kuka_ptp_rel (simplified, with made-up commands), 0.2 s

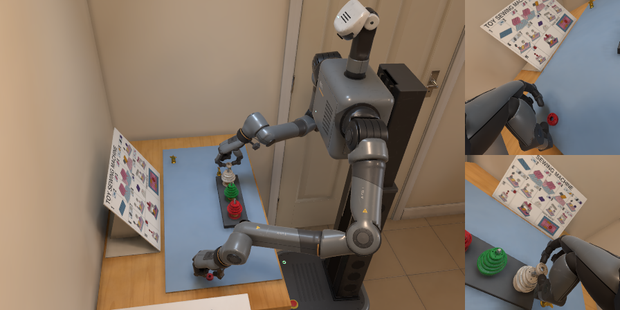R joints -8 17 -38 124 -16 -80 42, 442 -115 123, 0 -1 -100, 100 -6 0, 10, tips 17 28 107, 25 64 109, 6 45 65, -13 42 58. L joints 3 52 -23 98 53 -44 -6, 539 336 42, 0 0 -100, -90 44 0, 18, tips 17 -22 107, 26 -70 109, 6 -44 74, -13 -40 67. Torso joints 757. Base. Camera 542 1134 1181, -7 -78 -63, -100 8 2

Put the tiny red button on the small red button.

R: PTP_REL {A1 0.02, A2 -0.02, A3 -0.05, A4 -0.02, A5 -0.05, A6 -0.03, A7 0.02}
R: GRIP(0.0)
L: PTP_REL {A1 0.38, A2 -0.98, A3 -0.85, A4 -1.88, A5 -0.16, A6 1.16, A7 -0.92}
